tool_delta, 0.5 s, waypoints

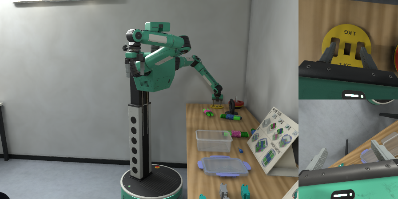R -80 178 1383, 0 100 0, 61 0 79, 110. L 707 654 2527, 14 86 49, 97 -1 -26, 62. Base. Camera 692, 0 23 97, 100 2 0

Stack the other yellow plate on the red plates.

R500500500500500500500 L488499519 B500500500
